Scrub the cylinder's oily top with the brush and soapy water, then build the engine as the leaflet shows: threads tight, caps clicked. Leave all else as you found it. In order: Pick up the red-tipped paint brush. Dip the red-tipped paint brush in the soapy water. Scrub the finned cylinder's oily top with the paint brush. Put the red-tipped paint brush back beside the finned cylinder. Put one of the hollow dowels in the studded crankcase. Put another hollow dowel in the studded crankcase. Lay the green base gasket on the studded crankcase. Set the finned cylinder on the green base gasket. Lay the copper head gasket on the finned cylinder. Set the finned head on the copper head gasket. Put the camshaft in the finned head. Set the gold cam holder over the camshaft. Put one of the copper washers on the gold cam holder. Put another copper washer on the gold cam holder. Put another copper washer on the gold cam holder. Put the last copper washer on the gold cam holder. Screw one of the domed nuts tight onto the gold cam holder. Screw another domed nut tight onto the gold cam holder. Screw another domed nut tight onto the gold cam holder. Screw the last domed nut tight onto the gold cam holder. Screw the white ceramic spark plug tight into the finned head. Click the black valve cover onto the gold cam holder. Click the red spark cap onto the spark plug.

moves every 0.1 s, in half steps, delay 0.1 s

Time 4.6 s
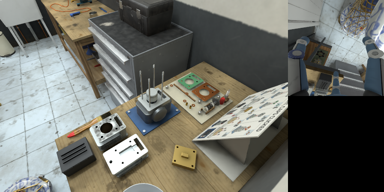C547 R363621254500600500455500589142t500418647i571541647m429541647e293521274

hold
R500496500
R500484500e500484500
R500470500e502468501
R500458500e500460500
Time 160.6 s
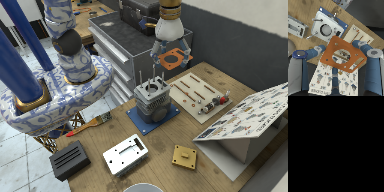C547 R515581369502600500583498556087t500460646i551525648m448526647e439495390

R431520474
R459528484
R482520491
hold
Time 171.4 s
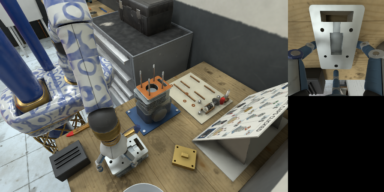C547 R471643307500600500507500400111t500444648i551533647m436537647e453515352

Rt500543492i474480497
Rt500543491
Rt500543489i475476497
Rt500544487
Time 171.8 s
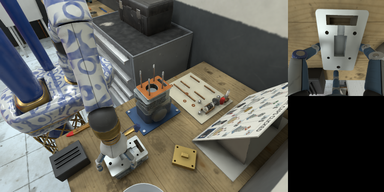C547 R471643308500600501508501400108t500453649i550541647m435537647e453515352

Rt500544485
Rt500543484
hold
hold
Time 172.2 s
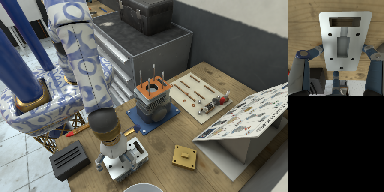C547 R471643307499600501507502400107t500462649i553547645m435537647e453516352

R501494496
R501488496
R501480498
R500474500
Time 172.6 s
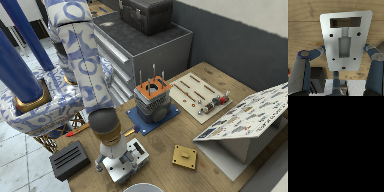C547 R471642307499600501507501400107t500466649i556549645m435537647e453516352

R500474500
R500472500
hold
hold
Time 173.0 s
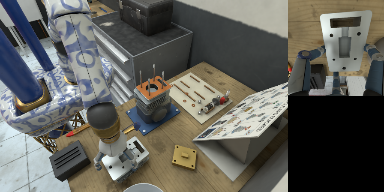C547 R471638307499600500507501400107t500466648i556550644m435537647e452513354

hold
hold
R500488500
R500482500
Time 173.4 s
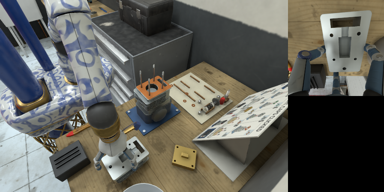C547 R471638307499600501507501400107t500466648i556550644m435537647e452513354

R500482500
R500482500
R500482500
R499482502500500496500
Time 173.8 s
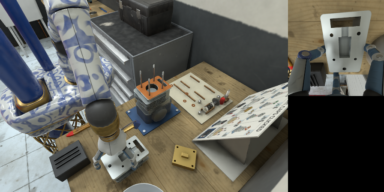C547 R471635307499600500507501400107t500466648i556550644m435537647e451512356

R499482502
R500480500
R502474501
R501464503
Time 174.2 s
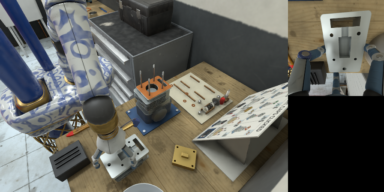C547 R471633307500600500507500400107t500466648i556550644m435537647e450510357

R501454503
R501448503
R502440505e477478526
R503434508e475478527
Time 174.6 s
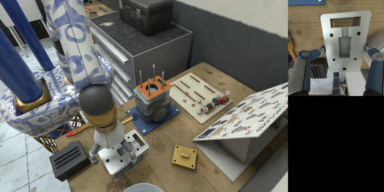C547 R471624307500600500507500400107t500466648i557550644m435537647e448507361

R503430510e475476531
R504430512e477478532
R505430515e477480532
R507432515e477482532
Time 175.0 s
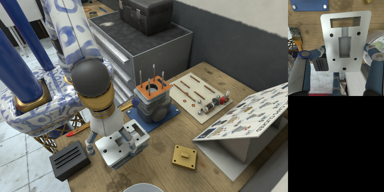C547 R472610310500600500507500400107t500466648i557550644m435538647e443501368

R508432518500502496500e476484529
R509432521e476484529
R512434526e478486530
R513436528501500498500e479488528
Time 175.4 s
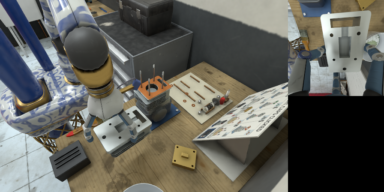C547 R474596314501600500506500400107t500467648i557550644m435538647e438497376

R512438530
R513440533
R514444537501502496500
R517446541
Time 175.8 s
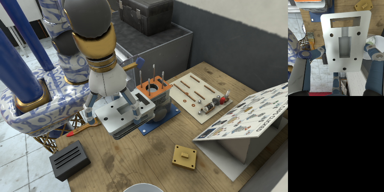C547 R477584321501600501506501400107t500467648i557550644m435538647e433495382

R518448543
R519452546501500496500
R520458548501502496500
R521462551501502496500
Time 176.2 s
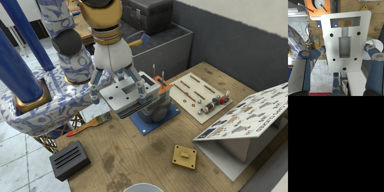C547 R481575331502600501505501400107t500467648i557550644m435538647e428493389

R522466554
R524470556503502497500
R523476558503502497500
R523482558
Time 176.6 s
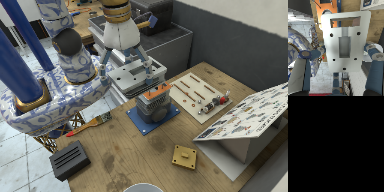C547 R486569343502600503504503400107t500467648i557550644m435538647e424492393

R522490560501502496500
R522494560
R522498555501502496500
R519504550
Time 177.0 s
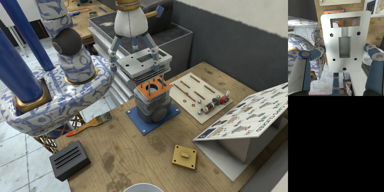C547 R491568356503600503502503400107t500467648i557550644m435538647e422492396

R516510542501500496500
R512512535
R510514525501500496500
R506512517
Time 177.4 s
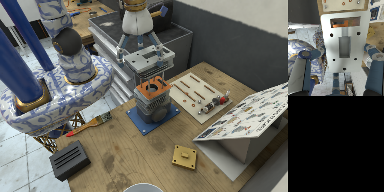C547 R495573365504600504502504400107t500467648i557550644m435538647e421492397

R503510510
R500506504
hold
hold
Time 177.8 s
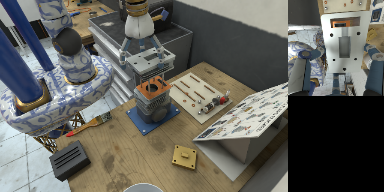C547 R495576367504600504502504400107t500467648i557550644m435538647e422492397

hold
hold
hold
hold
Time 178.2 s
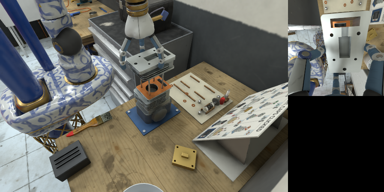C547 R495576367504600504502504400107t500467648i557550644m435538647e422492397

hold
R498498499
R497504501
R497506501501502498500
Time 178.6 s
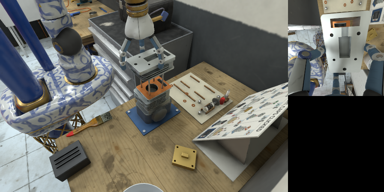C547 R495576367504600504502504400107t500467648i557550644m435538647e422492397

R497504501
R498502499
R500500500
R500500500
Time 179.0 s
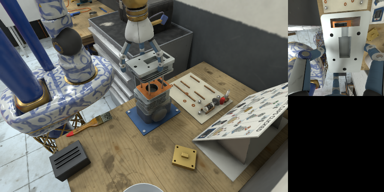C547 R495579367504600505501505400107t500467648i557550644m435538647e423492397

R498502499
hold
hold
hold
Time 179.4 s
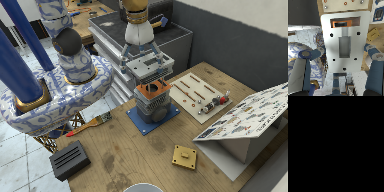C547 R495580367504600505501505400107t500467648i557550644m435538647e423492397

R500496500
R500502500500500496500
R500508500
R498510499500498496500
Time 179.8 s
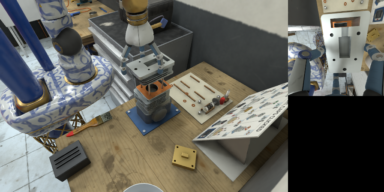C547 R495582367505600505501505400107t500467648i557550644m435538647e423492397

R498512499
R497514501
R500520500
R500526500
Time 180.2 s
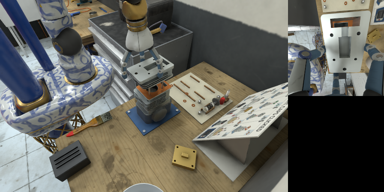C547 R495586367506600505502505400107t500467648i557550644m435538647e424492396

R500530500
R497530501
R497526501
R498518499
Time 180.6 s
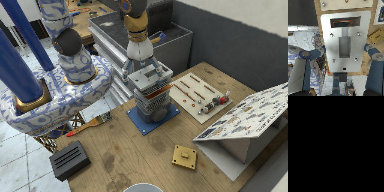C547 R495595367505600505502505400107t500467648i557550644m435538647e428492394

R498510499
R500504500
R499500502
hold
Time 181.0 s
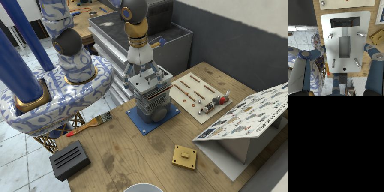C547 R495598367506600505502505400107t500467648i557550644m435538647e430493393

hold
hold
R500496500
R500500500501500496500
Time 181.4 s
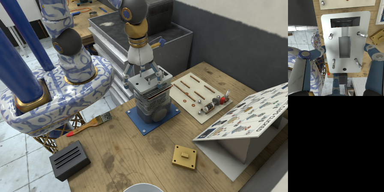C547 R495598367506600505502505400107t500467648i557550644m435538647e430493393

R498502499
R498500499501502498500
hold
R500494500
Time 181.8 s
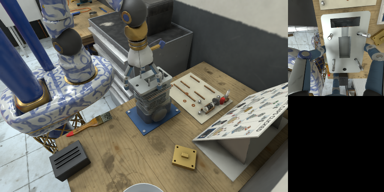C547 R495600367506600506501506400107t500467648i557550644m435538647e431493393

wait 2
Rt500482499i508505499m493504499
Rt500470497
Rt500468496m492504499
R500504500500500500500t500486498i510502498m496502499
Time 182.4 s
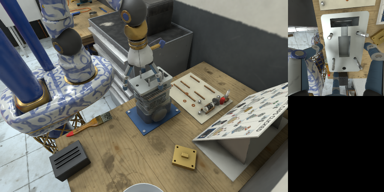C547 R495599367507600506501506400129t500446647i562553644m429541646e430493393

R500506500t500508501i510496500
Rt500516502i508492501
Rt500514501i504492501
Rt500509499i502494501
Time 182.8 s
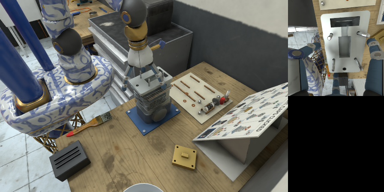C547 R495600367506600506501506400133t500450647i573549644m426543645e431493393

Rt500505499
Rt500503499i501498500
hold
hold
R500484500t500479501i494496502m506497502
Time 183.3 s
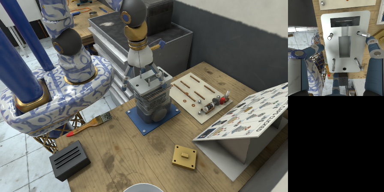C547 R495600367506600506501506400128t500457646i575544644m426543645e431493393

R500462500t500482501i489493502m511494502
R500434500t500486500i486492502m513493501
R509416499502498501500t500495499i488493500m511494500
R544422504499490502500t500496500i490494500m510494500
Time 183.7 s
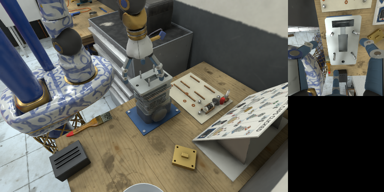C547 R495589367507600506502506400121t500439647i562536647m438536647e426492395

R584440509497480501500i496498500m504497500
R613468513497474501500t500498500i495497500m504497500
R627492514496472500500t500501500m503498500e600526463
R632510514496472500500t500502500
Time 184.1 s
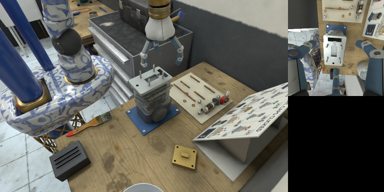C547 R517578369504600505519504402110t500436647i554531646m445531647e440495390

R632524514496472500500t500499500
R627540516496472500500t500509500i487492500m513493500
R620554516496472500500t500501500i500500501m501500500
R613570513496474499500t500501500i502501500
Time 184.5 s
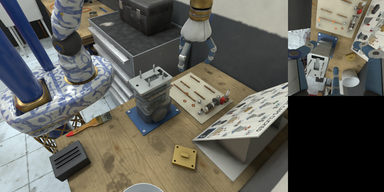C547 R541584372501600503537502407097t500440647i547527647m452528647e459504386

R602584513498478499500
R586596511498482499500
R569606509498484499500
R549608506499488497500
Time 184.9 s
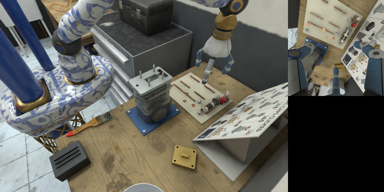C547 R562602374499600501551501414105t500439647i552530647m448530647e481522384

R535606505499492497500
R520592503
R510578502499498497500
R502554501
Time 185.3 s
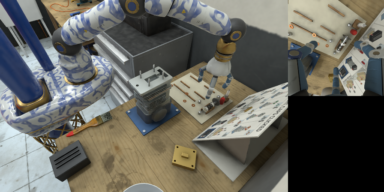C547 R569623375500600501555501416105t500439647i552530647m448530647e491537384

R500534500
R500516500
hold
hold
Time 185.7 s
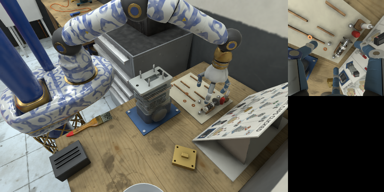C547 R569630375500600500555500417105t500439647i552530647m448530647e493540384

hold
R501520503500496500500
R501540503499494502500
R502546501e510528491
R500540500
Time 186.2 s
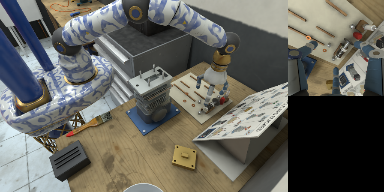C547 R569635375500600500557500418105t500439647i552530647m448530647e494544383

R498530499
R497524501
R500518500
R500516500
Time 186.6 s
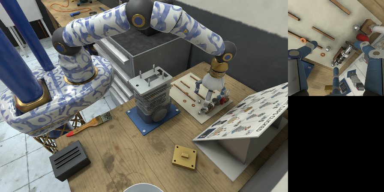C547 R569641375500600500557500418105t500439647i552530647m448530647e495546382

R500510500
hold
hold
Ri492495500m508495500
Ri483490501m518490501
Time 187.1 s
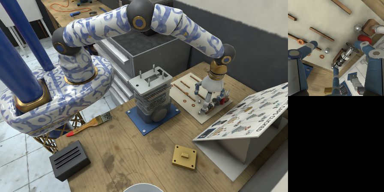C547 R569644375500600500557500418105t500439647i552530647m448530647e496548382

Rm516491501
Ri484492501m516491501
Ri482494500m518492499
Ri483495499
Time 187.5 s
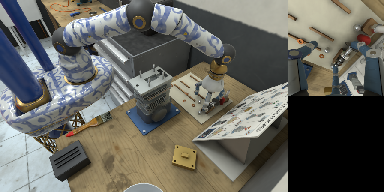C547 R569643375500600500557500418095t500439647i547524648m453525648e495548382

Ri483496499
hold
hold
R499490504
R499474504
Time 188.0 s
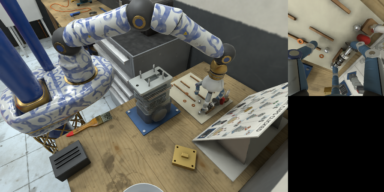C547 R569643375500600500557500418095t500439647i546523648m453524648e495547382

R499462502
R498454499
R494438498
R488420498
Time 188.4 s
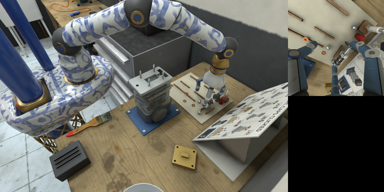C547 R569636376500600500557500418094t500439647i546523648m454521648e494543383

R477406498
R467400498
R453402499
R444408500
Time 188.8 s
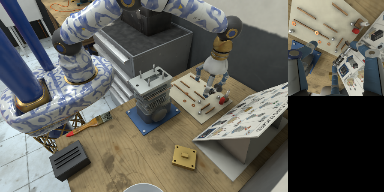C547 R564617375500600500557500418094t500439647i546523648m454521648e487530383

R434412498
R429418496
R422424496
R418430496
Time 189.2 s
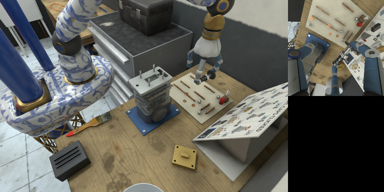C547 R550598375501600500557499418094t500439647i546523648m454521648e472513385

R412436496
R407442497
R403450495
R401456496
